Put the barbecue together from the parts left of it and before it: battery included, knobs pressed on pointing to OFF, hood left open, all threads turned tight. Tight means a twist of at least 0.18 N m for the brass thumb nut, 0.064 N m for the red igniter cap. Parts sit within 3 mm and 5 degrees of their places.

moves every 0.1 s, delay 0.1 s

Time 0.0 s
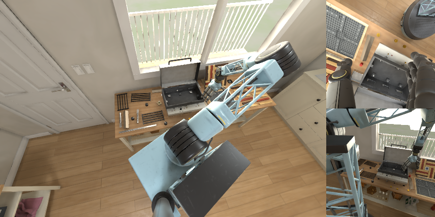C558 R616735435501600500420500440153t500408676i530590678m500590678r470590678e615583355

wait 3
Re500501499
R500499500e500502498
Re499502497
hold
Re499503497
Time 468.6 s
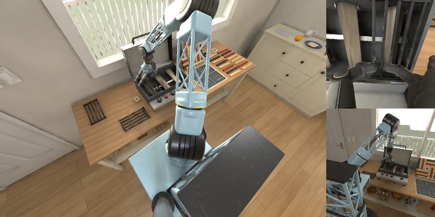C558 R466693443499600504417502445017t500479658i530624657m500519660r470624658e522544379

R450499475
R449499475499500500500
R449499474
R450499475
R450499475
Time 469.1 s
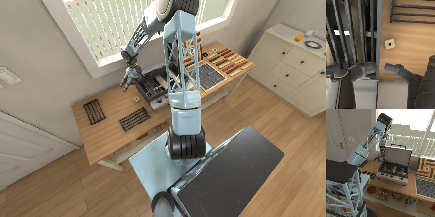C558 R439692430500600503417501445017t500479658i530624657m500519660r470624657e504543378

R449499475499499501500
R449499475e471506499
R450499474499500500500e470507498
R450499474
R450500475
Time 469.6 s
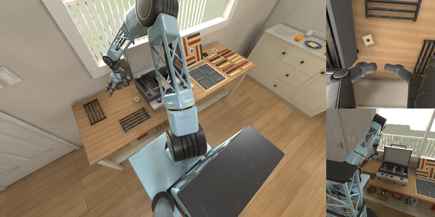C558 R412692418500600502417501444017t500479658i530624657m500519660r470625657e487546376

R450500475
R450500475
R450501475
R450503475499499500500
R450506476e467520497
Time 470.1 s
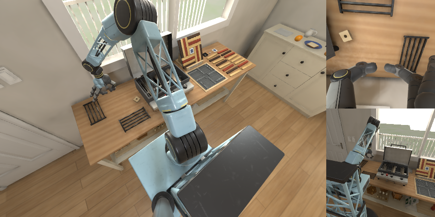C558 R386692405500600502417501444017t500479658i530624657m500519660r470625657e469552372

R451511476
R454519477
R456525478500500501500
R460532480499501501500
R464537482
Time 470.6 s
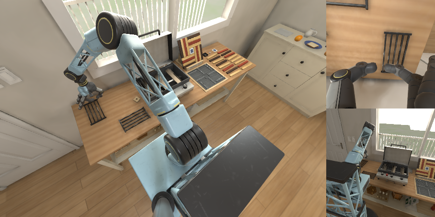C558 R360701393500600501417501444017t500479658i530624657m500519660r470625657e450567370

R469542485
R474543487
R481537491
R488527494
R495514497
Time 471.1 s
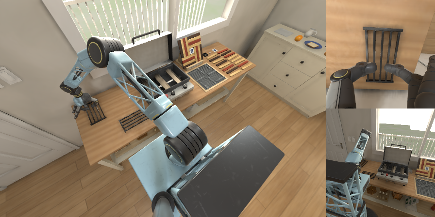C558 R346721386500600500417500444017t500479658i530624657m500519660r470625657e436584367

hold
R500499501500500500500
hold
hold
R498508505
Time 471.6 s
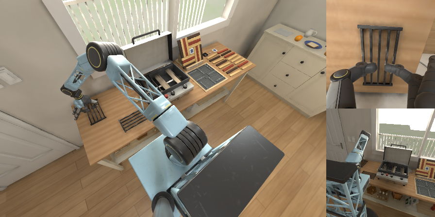C558 R345724386500600500417500444017t500479658i530624657m500519660r470625657e435585367

R496517511
R495524513e495526507
R495524511
R497521507
R499518503
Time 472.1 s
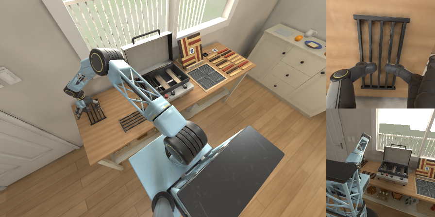C558 R343733391500600500417500444017t500479658i530624657m500519660r470625657e433596370

R500514500
R500510500
R500506500
Rt500500501m500499500
Rt500503501m500496501
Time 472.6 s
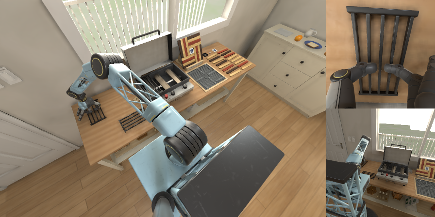C558 R343738391500600500417500444015t500480656i530624657m500518659r470625657e432599370

hold
Rt500503502m500496501
Rt500503502m500496501
Rm500496501
Rt500503501m500496500
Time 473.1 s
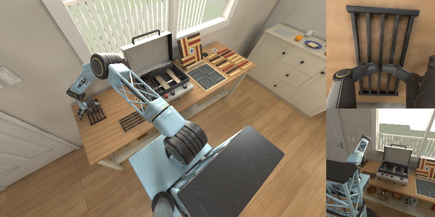C558 R343738391500600501417500444003t500485657i530624657m500511660r470625657e432599370

Rt500503501m500495500
Rt500499501m500499500
Rt500506496i500497503m500488493r500496503
Rt500513491i500493506m500478484r500493506
Rt500518488i500493506m500471478r500492506
Ri500492506r500492506
Rt500519487i500492506m500470477r500492506
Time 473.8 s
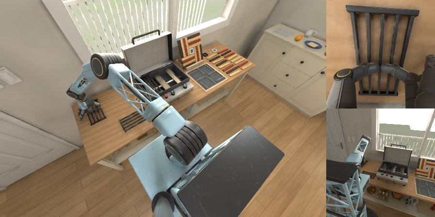C558 R343738391500600500417500444001t500486657i530618663m500510660r470617663e432599370

Ri500492506r500492505
Ri500492505r500492505
Ri500492505r500492505
Ri500493504r500492505
R501501499i500493504r500492505
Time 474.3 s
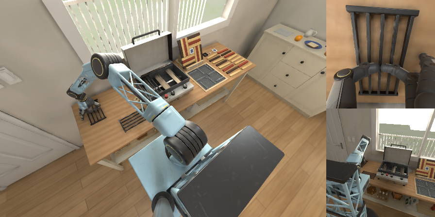C558 R343738391500600500417500444001t500486657i530607671m500510660r470605671e432599370

R501498499r500491504
R501493499
R501487500i500495503r500493503
R500476500
R500468500
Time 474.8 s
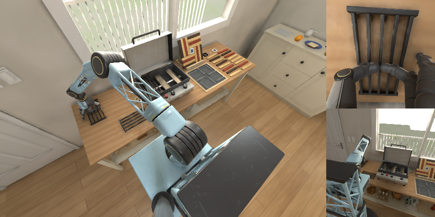C558 R343735391500600500417500444000t500486658i530600674m500509661r470596675e433595369

R500464500
R500471500
R500483500
R501493500
hold
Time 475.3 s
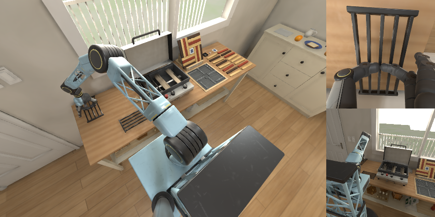C558 R343724391500600500417500444000t500486658i530599675m500509661r470595676e435588369

hold
hold
R506484501
R513469502
R520454503e524463504
